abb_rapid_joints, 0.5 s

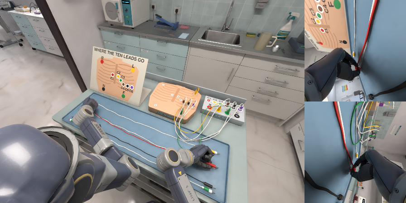R joints -68 14 18 87 -69 -101 17, 399 -96 22, 1 -82 -57, 100 1 0, 1, tips 14 35 125, 16 58 124, 6 44 72, -10 40 63, -22 39 57. L joints 3 23 66 89 10 -41 -103, 399 638 23, 0 82 -57, -100 0 0, 1, tips 15 -34 124, 16 -57 125, 7 -44 72, -10 -40 64, -22 -39 58. Torso joints 614. Base. Camera 105 38 618, 63 31 -71, 45 -90 0
T_ROB_R: MoveAbsJ [-68.2,13.8,18.0,87.3,-68.6,-100.9,16.7], vmax, fine, tool0;
T_ROB_R: g_MoveTo 0.7;
T_ROB_R: Set_thumb [14.3,35.0,124.5];
T_ROB_R: Set_index [16.0,57.5,124.5];
T_ROB_R: Set_middle [6.1,43.8,71.7];
T_ROB_R: Set_ring [-9.8,40.2,63.4];
T_ROB_R: Set_little [-21.6,39.3,57.4];
T_ROB_L: MoveAbsJ [2.6,22.9,66.2,88.6,10.2,-41.1,-102.7], vmax, fine, tool0;
T_ROB_L: g_MoveTo 1.5;
T_ROB_L: Set_thumb [14.7,-34.2,124.3];
T_ROB_L: Set_index [16.0,-57.5,125.4];
T_ROB_L: Set_middle [6.6,-44.0,71.7];
T_ROB_L: Set_ring [-10.0,-40.0,63.7];
T_ROB_L: Set_little [-21.7,-39.1,57.6];
Set_torso [614.5];
Set_base [0.0,0.0,0.0];

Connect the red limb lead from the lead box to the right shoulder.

T_ROB_R: MoveAbsJ [-67.9,15.9,17.8,88.7,-69.4,-102.2,14.2], vmax, fine, tool0;
T_ROB_R: g_MoveTo 0.4;
T_ROB_R: Set_thumb [15.3,39.9,123.5];
T_ROB_R: Set_index [16.9,51.9,123.7];
T_ROB_R: Set_middle [6.1,43.8,68.7];
T_ROB_R: Set_ring [-9.8,41.2,61.4];
T_ROB_R: Set_little [-20.6,40.3,55.4];
T_ROB_L: MoveAbsJ [1.1,23.7,66.8,92.4,7.4,-44.8,-99.3], vmax, fine, tool0;
T_ROB_L: g_MoveTo 0.0;
T_ROB_L: Set_thumb [15.8,-41.3,122.3];
T_ROB_L: Set_index [17.0,-51.5,123.4];
T_ROB_L: Set_middle [6.6,-44.0,68.7];
T_ROB_L: Set_ring [-10.0,-41.0,61.7];
T_ROB_L: Set_little [-20.7,-40.1,55.6];
Set_base [-0.1,-0.1,0.0];
